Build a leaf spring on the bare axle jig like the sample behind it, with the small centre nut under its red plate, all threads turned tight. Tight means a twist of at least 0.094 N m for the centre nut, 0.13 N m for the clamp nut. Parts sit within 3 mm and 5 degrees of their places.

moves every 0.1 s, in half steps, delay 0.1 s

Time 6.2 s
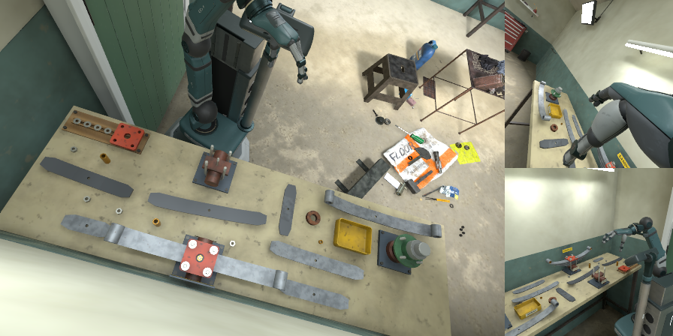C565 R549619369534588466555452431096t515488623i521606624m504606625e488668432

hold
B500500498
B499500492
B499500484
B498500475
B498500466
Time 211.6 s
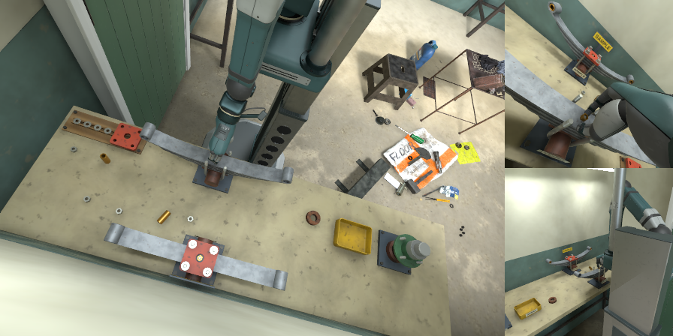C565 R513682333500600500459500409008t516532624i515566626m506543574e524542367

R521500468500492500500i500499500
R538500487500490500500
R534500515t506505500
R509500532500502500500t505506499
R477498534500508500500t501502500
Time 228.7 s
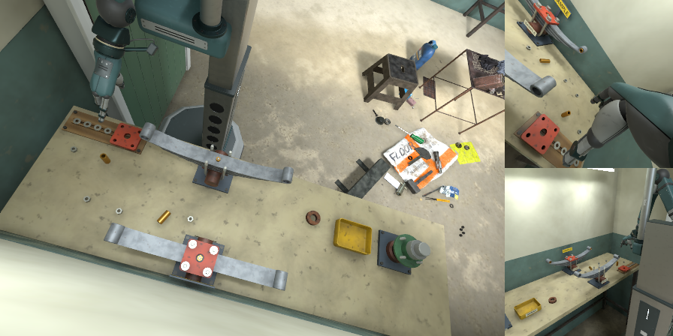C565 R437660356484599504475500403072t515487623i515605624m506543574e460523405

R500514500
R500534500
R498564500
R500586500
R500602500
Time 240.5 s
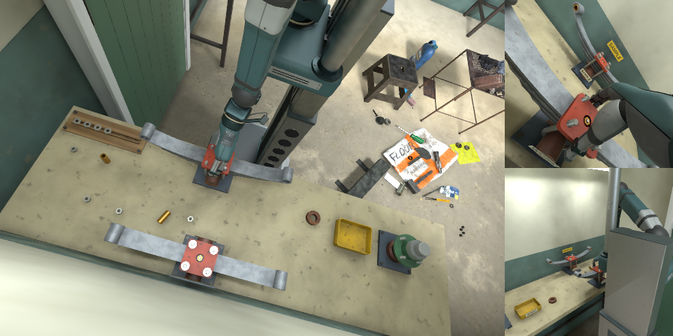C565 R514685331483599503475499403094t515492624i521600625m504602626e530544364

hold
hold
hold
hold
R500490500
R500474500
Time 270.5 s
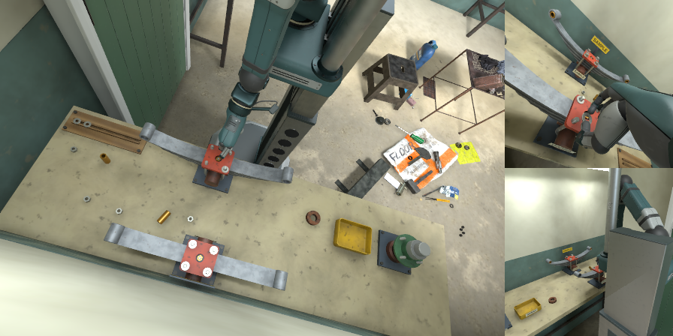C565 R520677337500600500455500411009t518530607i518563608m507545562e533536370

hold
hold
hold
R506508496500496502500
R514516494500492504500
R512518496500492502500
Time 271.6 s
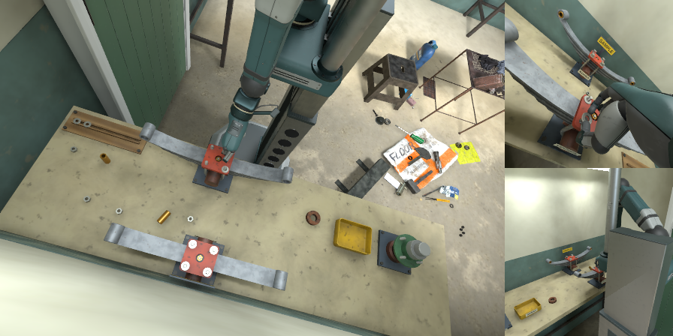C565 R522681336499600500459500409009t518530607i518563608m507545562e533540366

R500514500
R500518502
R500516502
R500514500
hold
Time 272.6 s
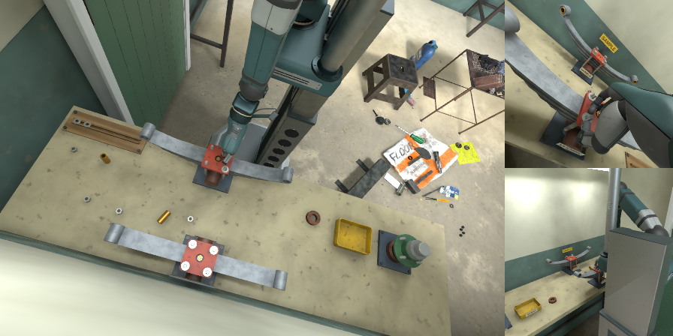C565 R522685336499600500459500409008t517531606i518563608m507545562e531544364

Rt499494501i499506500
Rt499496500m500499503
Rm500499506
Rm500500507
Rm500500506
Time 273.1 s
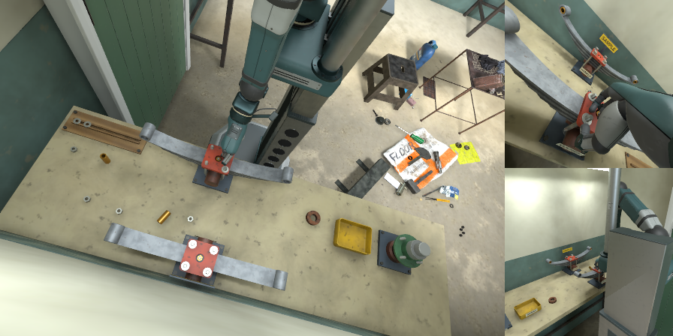C565 R522685336499600500459500409016t517525606i517569608m507544565e531544364

Rm500500506
R500498502
R500484502
R494470502500500500500
R466458509500510500500
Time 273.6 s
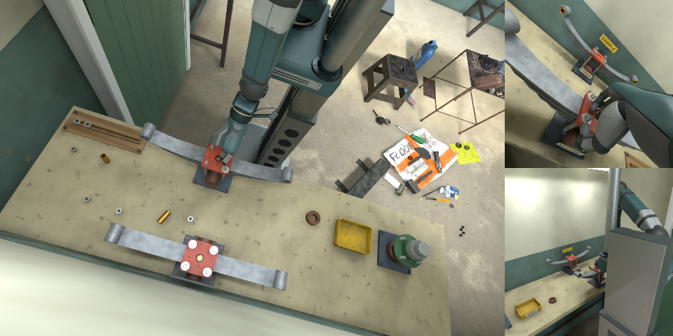C565 R522684336499600500459500409016t516525606i517569608m507544574e532543364

R434458517500520500500
R408462524500526500500
R398470526500528500500
R392474528500528500500
R391476530500528500500
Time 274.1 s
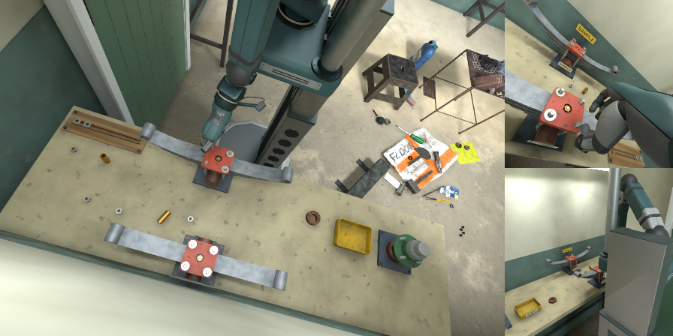C565 R506674340499600500444500417016t516525606i517569608m507544574e526534376

R389476530500528500500
R391478530500526500500
R391484532500524500500
R389490532500524502500
R389496532500522500500
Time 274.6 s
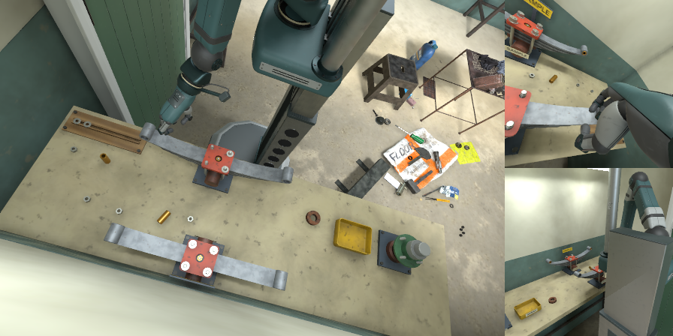C565 R479668347500600500426500433016t516525606i517569608m507544574e518532387

R389500532500520500500
R391502532500520502500
R391506532500518502500
R395522530500516500500
R400540528500516500500
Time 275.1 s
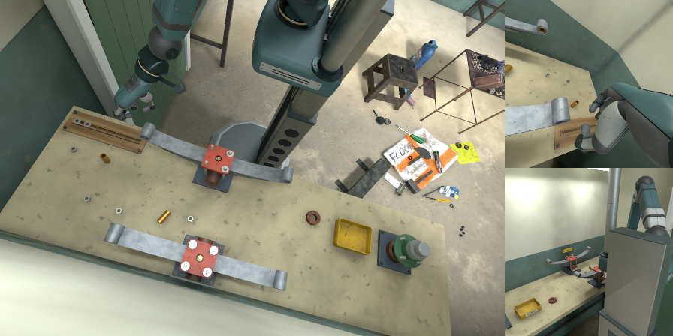C565 R450669354500600500415500447016t516525606i517569608m507544574e507537393

R408558526500514500500
R414568526500512502500
R418572525500510502500
R418574523500510502500
R418574521498510502500
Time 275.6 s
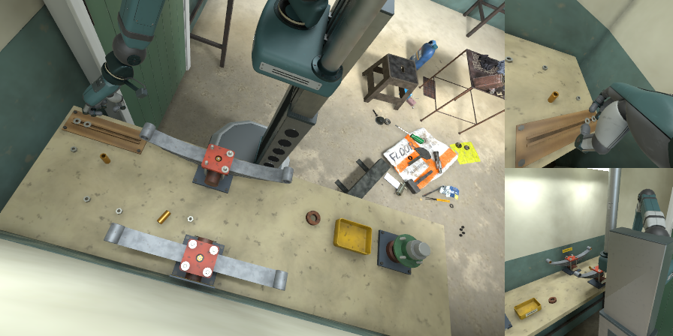C565 R427683360501600501409501458016t516525606i517569608m507544574e492555394

R420574521498510502500
R422572521500508502500
R426568521500508502500
R444552515
R464534511500504502500
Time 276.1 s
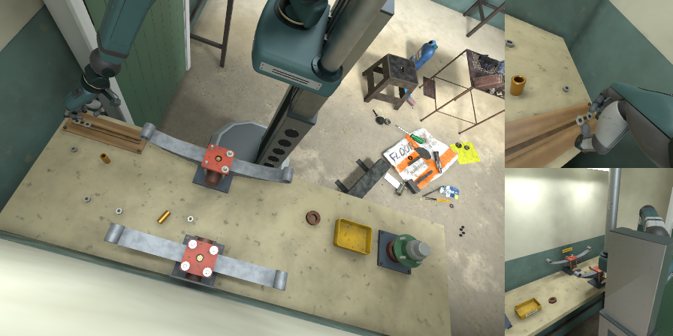C565 R406702366501600500406501466016t516525606i517569608m507544574e482579397

R482516504
hold
hold
hold
hold
R502512496500500500500
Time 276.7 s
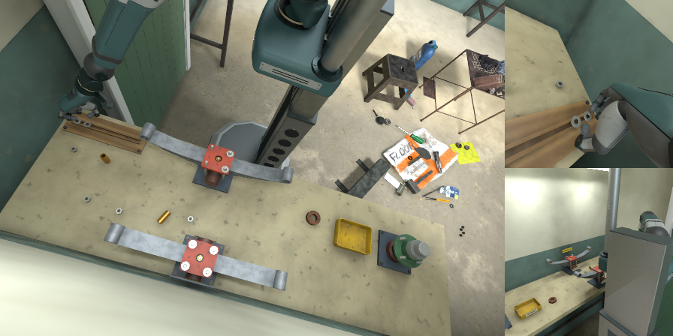C565 R401706367500600500405500467016t516525606i517569608m507544574e481586398

R502524492
R504530492500498500500
R502526494t501505500i501495500
R502524496
R500518498i501495500
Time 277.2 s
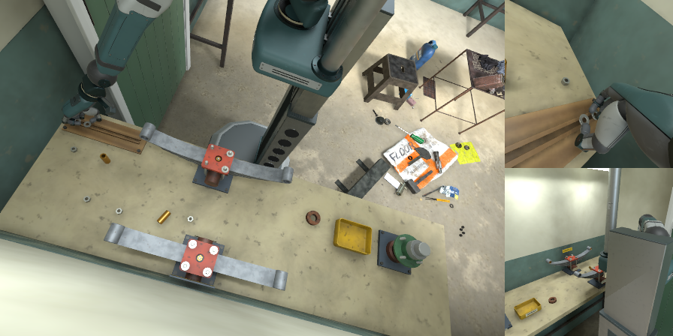C565 R402712365500600500406500467013t517528606i518566608m507544574e480591397

R502512500i500495500
Ri500495500
Rt500501501i500497500
Rt500502501i500501500
Rt500503501
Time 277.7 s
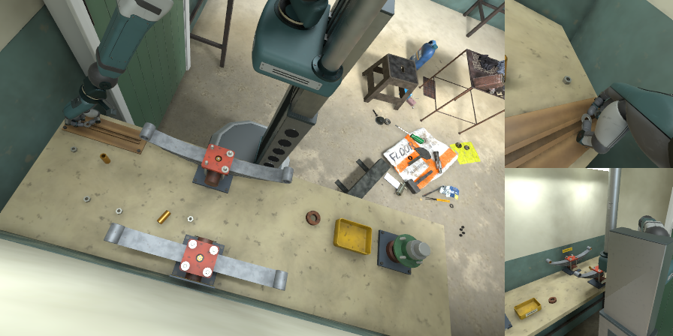C565 R402713365500600500406500466006t517531605i518561608m507544574e480593397

Rt500503501
Rt500503501
Rt500503501
R500500500
R498496500
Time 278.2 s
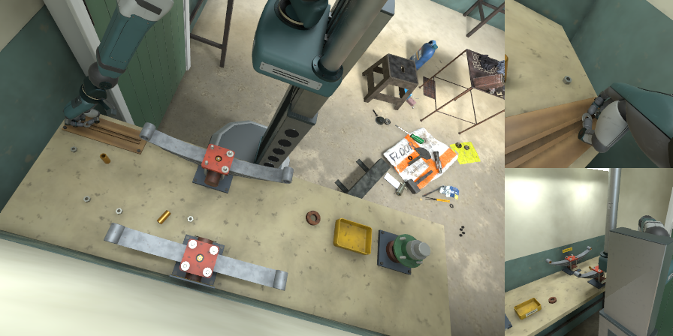C565 R402713365500600500406500466002t517536605i518563608m507544574e480593397

R500490500t500497500i500498499
R500484502t501499499i501496498m500500498
R500482502t501502498i501494497m500500497
R500488500t500502501i500496501m500500501
Rt500502502i500497502
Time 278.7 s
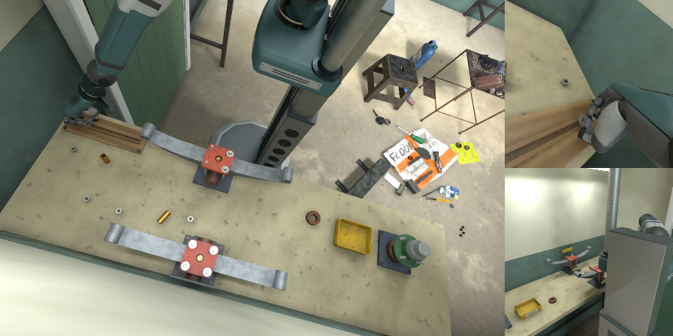C565 R402710365500600500406500467000t518537605i519558606m507544572e480590397

Rt500501501i500497501
Rt500502500i501495500
Rt500502500i501495500
Rt500503500
R500498502t500494500i499508500
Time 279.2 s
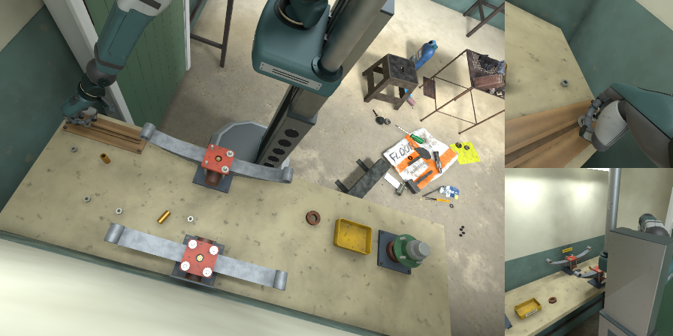C565 R402710365500600500406500466000t518539606i519552608m507544574e481589397

R500492504t499488499i498517499
R498484506t499487500
R498480506500502500500t500491501
R498482506t500496500
R498488504t500498500
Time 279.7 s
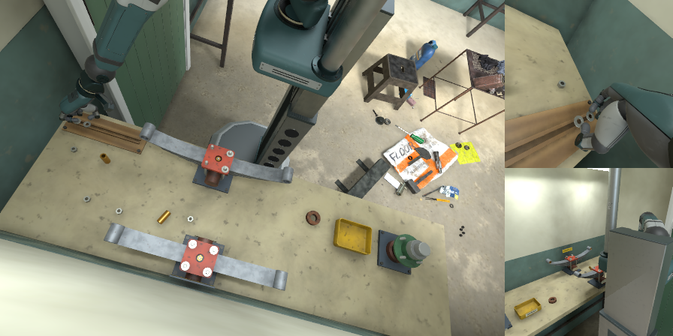C565 R402707366500600500406500467015t517526607i517569607m507544574e481587398

hold
hold
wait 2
R500512498
R502524494
R502530494500498500500
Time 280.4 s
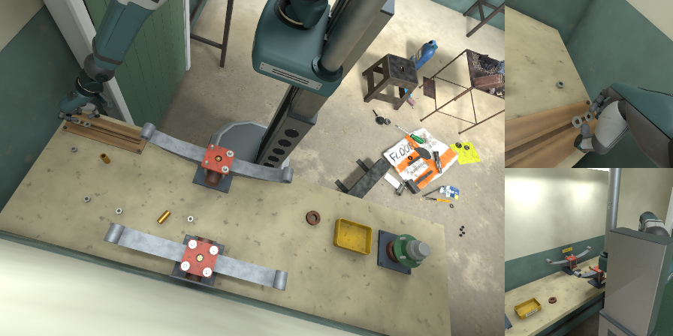C565 R401708366500600500406500467017t517525606i517569607m507544574e481586398

R502528494t500505500i500495500
R502526498
R500518498i500495500
R500510500i500495500
R500504500t500501500i500495500
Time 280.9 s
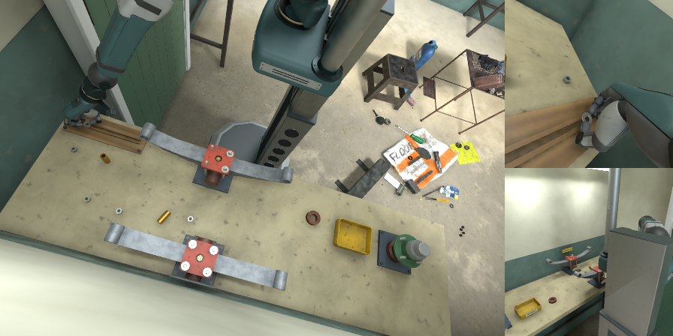C565 R402714365500600500406500467009t517529606i518564607m507544574e480593397

Rt500499500i500500501
Rt500500499i500499499m500500499
Rt500502499i500498499m500500497
hold
Rt501503499i501496499m500500497
R502500500t501504499i501495499m500500497
R500498500t501504498i501494498m500500497
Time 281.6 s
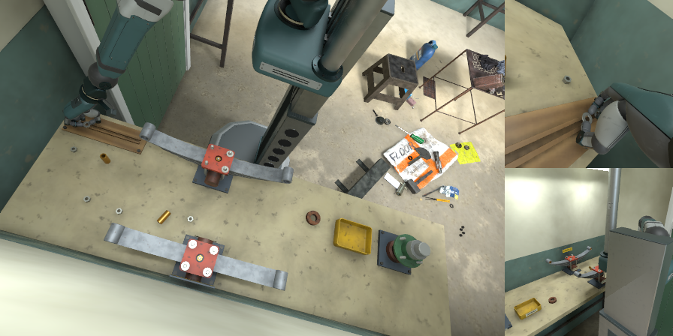C565 R402714365500600500406500467009t517530606i518563607m507544571e480593397

R500494500
R500488502t500505497i501494497m500500497
R500482502t500503498i501495498m500500497
R500482500t500501499i500497499m500500497
Rm500501499
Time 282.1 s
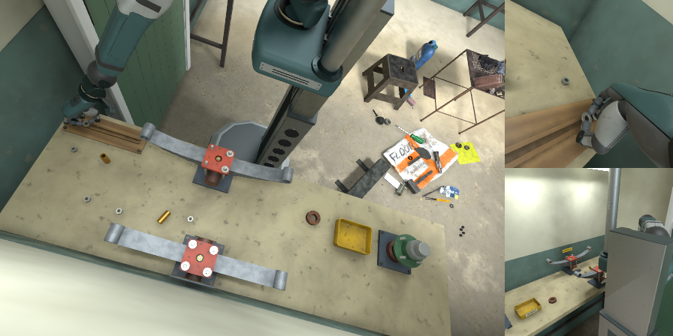C565 R402712365500600500406500467008t517530606i518562608m507544566e480591397

hold
Rm500500501
hold
hold
R502482500i501496498
R506464500
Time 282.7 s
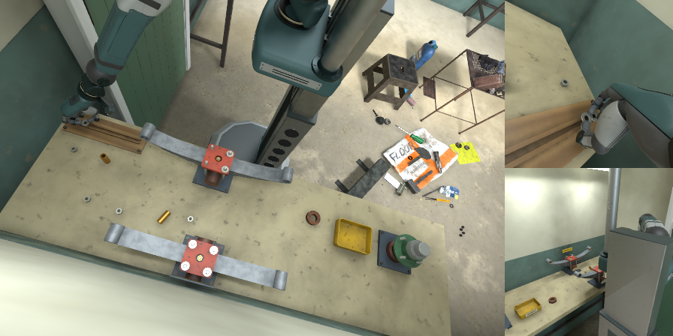C565 R402710365500600500406500466008t518530606i518562608m507544566e481590397

R526440492500498500500t500502499
R548422483500494500500
R566410475500492500500m500500499
R574408473500490498500t500503498i501495498
R577406471500490498500m500501498
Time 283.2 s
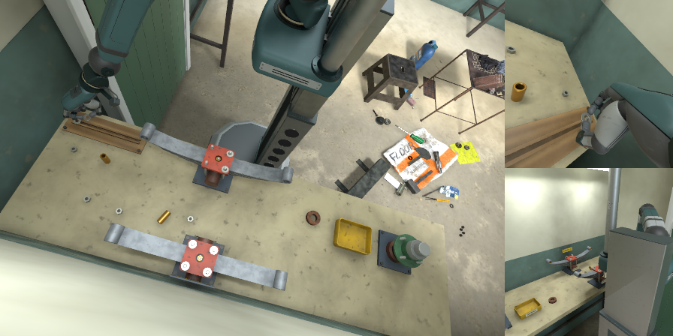C565 R410695362499600500407499463008t518530607i518562608m507544566e484571396

R577408471500490498500t500504498i501494498m500501498
R579408469500488498500i501493497
R581410469502488498500m500500499
R589422464500486498500
R597438460500484498500
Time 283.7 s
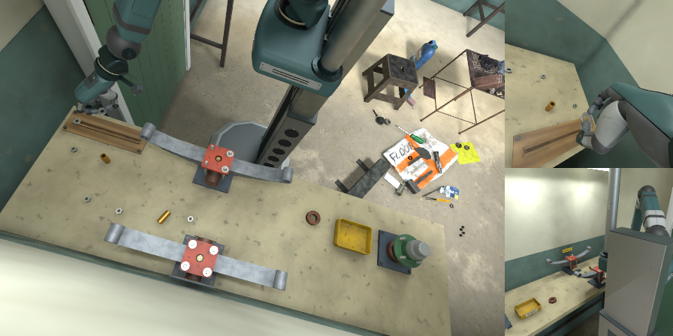C565 R430671355499600500411499455009t518530607i518562608m507545563e498546394

R607464456500482498500
R613486454500480498500
R619500454500478498500
R619506454500476500500
R617518454500476500500
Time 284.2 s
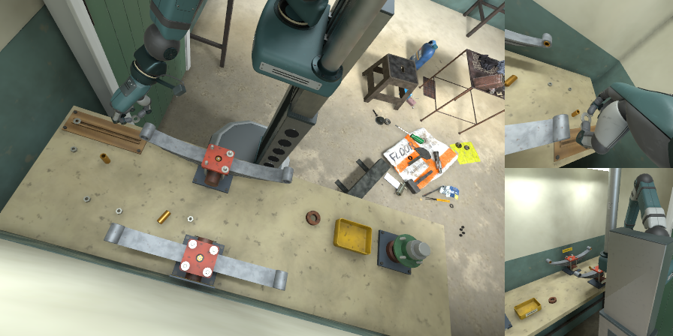C565 R457662345500600500419500441009t518530607i518562608m507545563e513533391

R615530454500476498500
R613540454500476498500
R611544454500474498500
R607542456500474500500
R599538460500476500500
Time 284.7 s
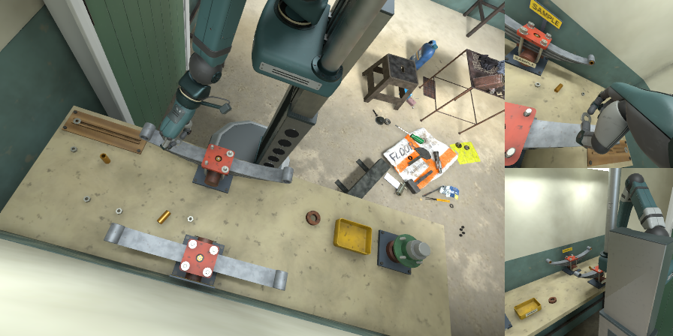C565 R486670334500600500435500424009t518530607i518562608m507545563e521534380

R575528471500482498500
R550518479500488498500
R526510490
hold
R504500498
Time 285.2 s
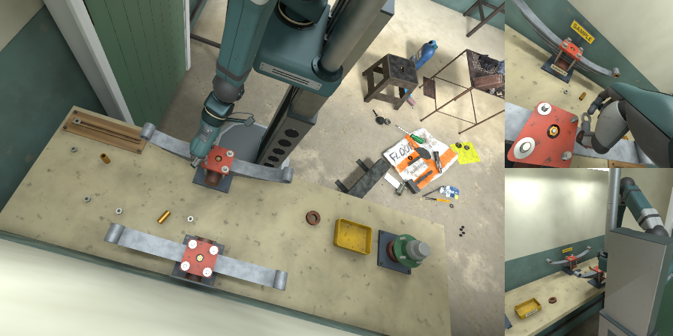C565 R502677328500600501446500416009t518530607i518562608m507545563e526539372

hold
hold
hold
hold
R506508496496502500500
R512514492492504498500
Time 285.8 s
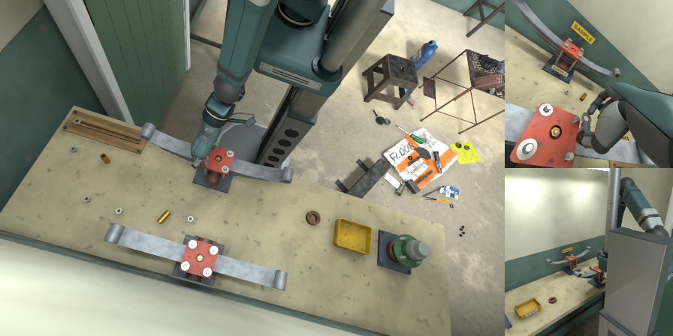C565 R502677327500600500446500416009t518530607i518562608m507545563e526539371

R510516494
R504514498
R500512500
R500510500
R500510500
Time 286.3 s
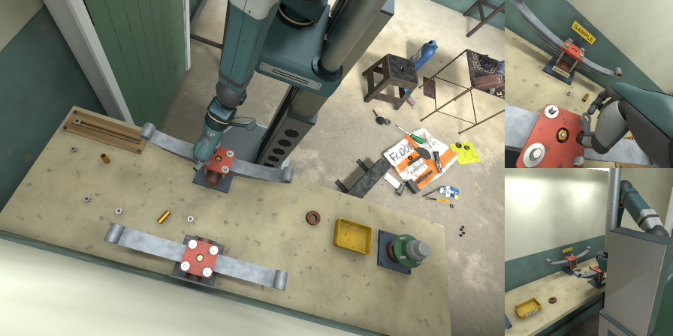C565 R504681326501600497444498417009t518530607i518562608m507545563e525542369

R500512502
R500516502
R500520500
R500512500
R500504500
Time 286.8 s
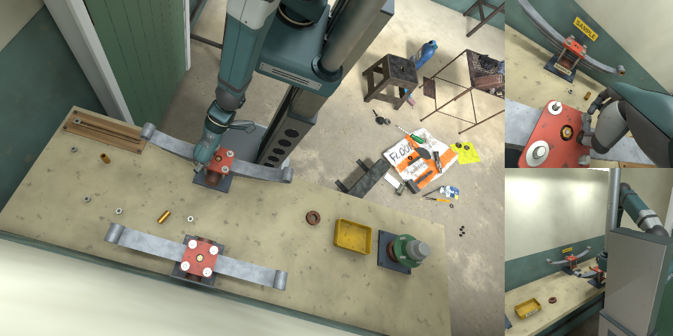C565 R504685326501600497444498417008t517530607i518562608m507545563e524545367

hold
hold
Rt500503498i500495497
Rt500501499i500498499
Rt500499500i500501500
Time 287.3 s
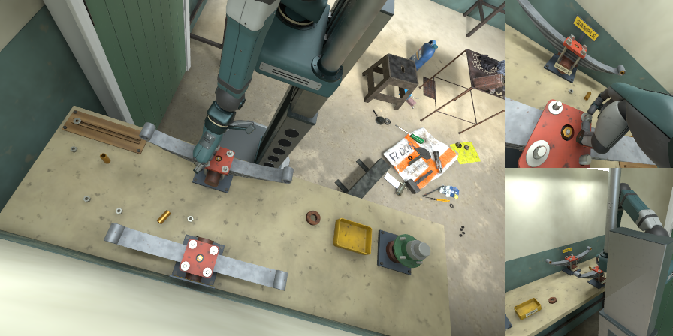C565 R504685326501600497444498417008t517530607i518562608m507545563e524546366

Rt500496500i500503500
Rt500494500i500506500
Ri499506500m500499505
Rm500498507
Rm500499507
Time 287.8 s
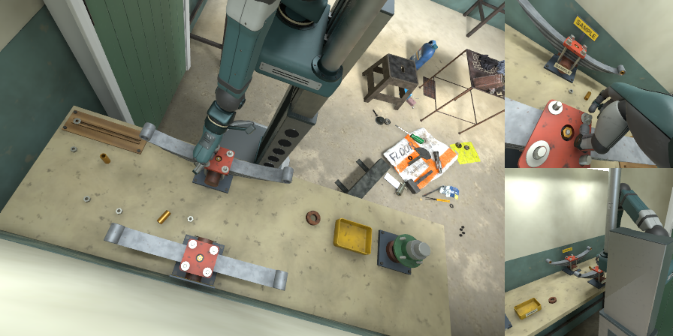C565 R504685326501600497444498417017t517524607i517568608m507544566e524546366

Rt500501500m500500506
hold
R500496500
R500482500m499500501
R494466504500502500500
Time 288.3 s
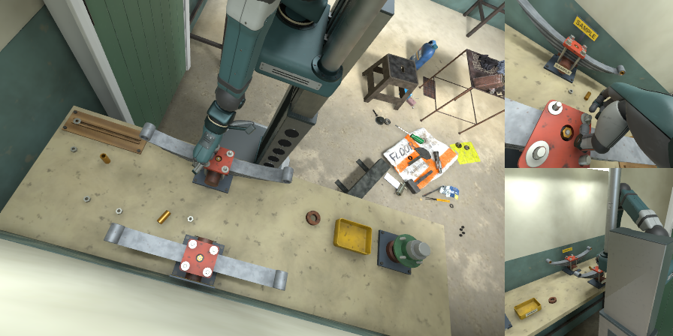C565 R504684326501600497444498417016t518525607i517569608m507543573e524546366

R464458515500508500500m500500501
R432458527500516500500
R407462536500522500500
R397468542500524500500
R393472544502524500500
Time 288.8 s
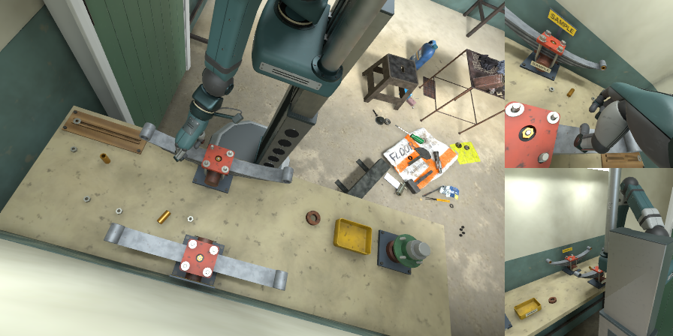C565 R489674331501600497435498424016t518525607i517569608m506543574e522538375

R391474544502524500500
R391476544502524500500
R389480546500522502500
R389486546502520502500
R389494546502520500500
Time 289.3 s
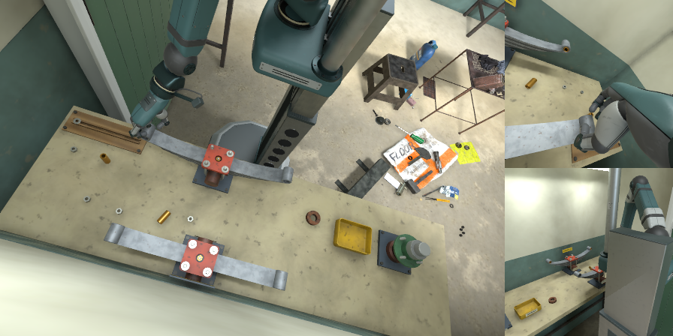C565 R462668342500600498420498440016t518525607i517569608m506543574e513536386

R389498546502520500500
R389502546500518502500
R391512546500518502500
R395528544500516500500
R403550540502514500500
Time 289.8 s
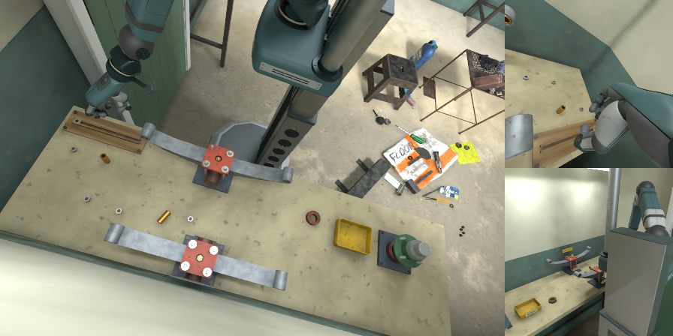C565 R434669353500600499411499454016t518525607i517569608m506543574e502542393

R413568538500512502500
R419576535500510502500
R421578533500510502500
R421580533500510500500
R421580531500510502500
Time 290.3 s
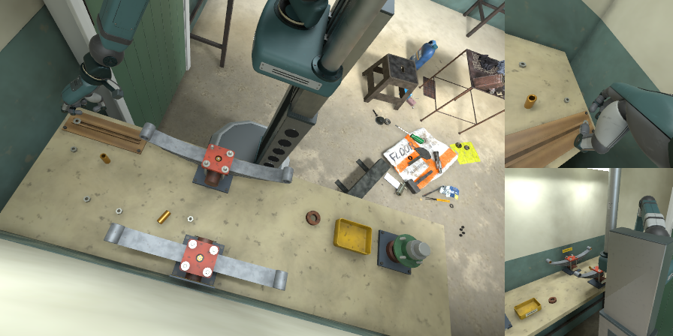C565 R412687361500600499407500463016t518525607i517569608m506543574e488562396

R421578531500508502500
R427574529500506502500
R444558523500506502500
R462538515
R482518506
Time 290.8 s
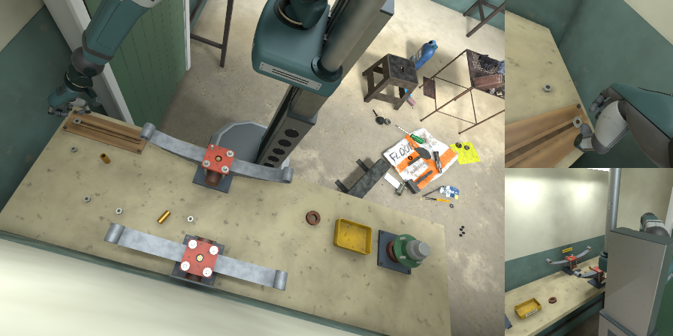C565 R394705368501600500405500470016t518525607i517569608m506543574e480588400

hold
R500500502500500500500
hold
hold
hold
R502512496
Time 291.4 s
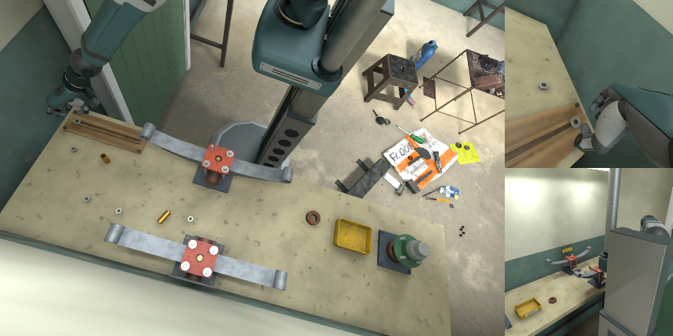C565 R393706369500600500405500470016t518525607i517569608m506543574e479592400

R504524494
R504530492500498500500
R502528494t500505500i501495500
R502524498
R500520500i501495500
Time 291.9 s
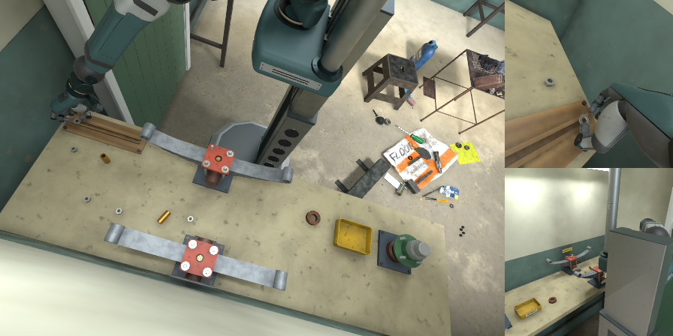C565 R393712368500600500405500469013t518527607i517567608m506543574e480597400

R500510500i500495500
Rt500501500i500495500
Rt500498499i500499499
Rt500501498i500498498m500500498
Rt500503498i501497498m500500497
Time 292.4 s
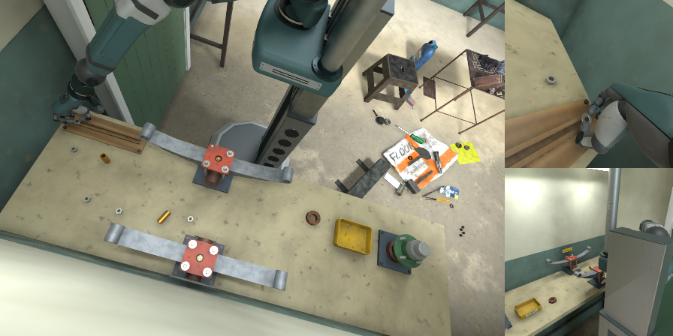C565 R393714368500600500405500469009t517529606i518562607m506543574e480600400

Rt501504498i501496498m500500497
Rt501505498i501494498m500500497
R500500500m500500497
R500498500t500504498m500500497
R500492500m500500497
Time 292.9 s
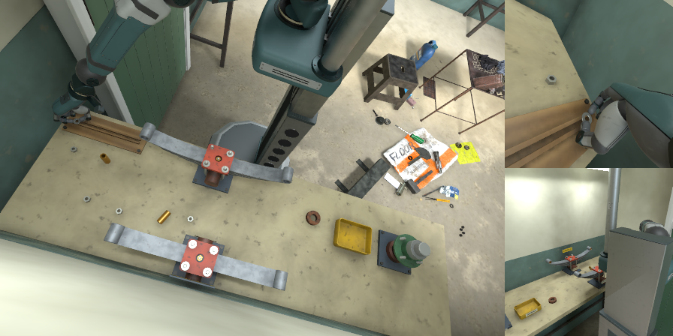C565 R394714368500600500405500469008t518530606i518563607m507544569e480600400

R500488500
R500482500t500503498i501495498m500500497
R500482500t500501499i501497499
R498488500m500501499
hold
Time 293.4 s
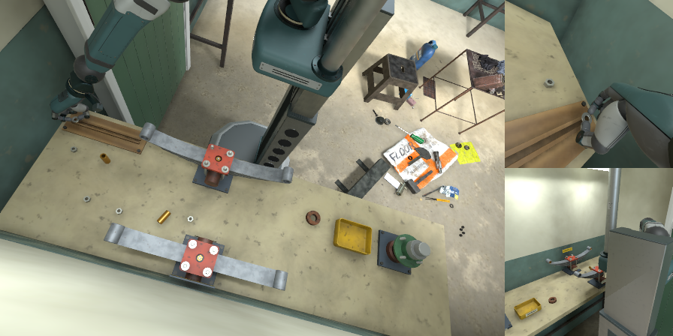C565 R394710368500600500405500469008t518530607i518563608m507544565e480596400

R500498502m500500501
hold
hold
hold
R500484500
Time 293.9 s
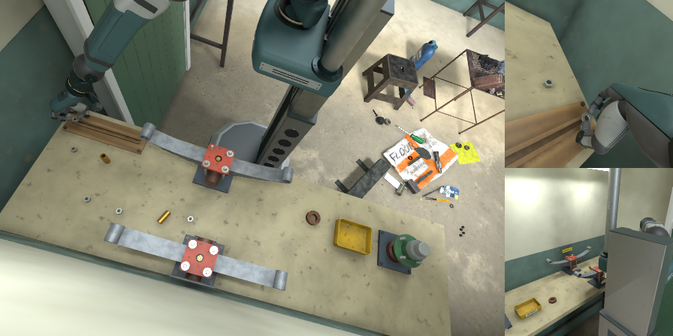C565 R394710368500600500405500469009t518530607i518563608m507544566e480596400

R506464498
R530436491500498500500
R558418487500494500500
R578408483500492500500i500496499m500500501
R586406480500492500500t500502499
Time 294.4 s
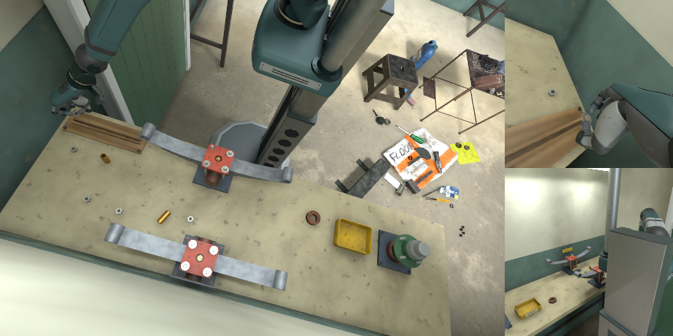C565 R401696366499600500406499467009t518530607i518563608m507544566e481581399

R588406478500492498500i500495498m500501499
R590406478500490498500t500503498m500501498
R590406478500490498500t500504498i501494497m500500497
R592408478502490498500m500500498
R600424474502488498500
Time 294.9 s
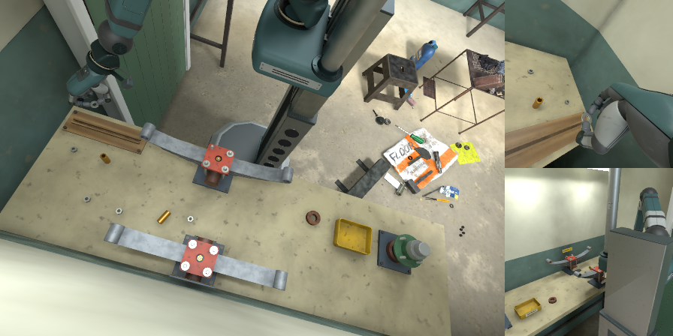C565 R423672361499600500409499460009t518530607i518562608m507544564e494551397

R612444472500486498500m500501499
R619470468500484498500
R625488468500482498500
R627502468502480498500
R629508466502478498500
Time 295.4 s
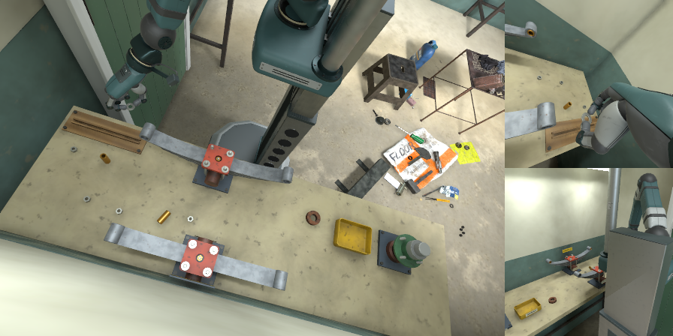C565 R453662354499600500415499447009t518530607i518562608m507545563e510533395

R627520466500476498500
R625530466500476498500
R623540468500476498500
R621542468500474498500
R619542468500472500500
